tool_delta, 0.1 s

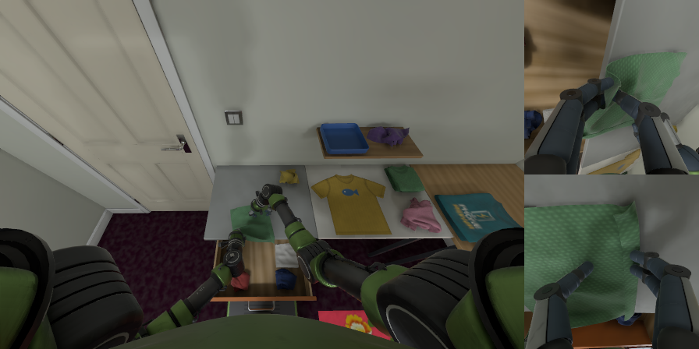R -5 938 384, 7 100 2, 97 -8 24, 52, tips 0 -35 146, 12 34 147, -12 34 147. L -109 921 253, 4 93 38, -18 -36 91, 0, tips 0 0 144, 12 -5 147, -12 -4 147. Base. Head 0 55. Camera 1758, 0 82 57, 100 0 0

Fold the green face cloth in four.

R500504502501500500561t500458494i500526500m500526500 L500500500500500500500t500472480i500526485m500524486 B500500500
